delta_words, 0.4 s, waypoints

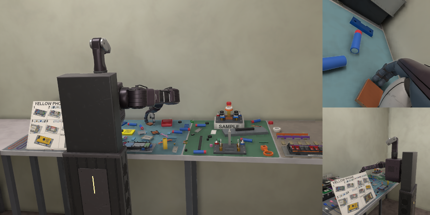R -108 656 2061, 0 100 0, -69 0 73, 54, tips 13 6 105, 20 72 105, 5 72 105, -8 33 55, -18 33 50. Base. Camera 669, -1 26 97, 100 5 0

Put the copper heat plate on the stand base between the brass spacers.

R left 1 down 2 tipaway 0 close 18t500510500i500494500m500490500r500500500l500500500 B500500501
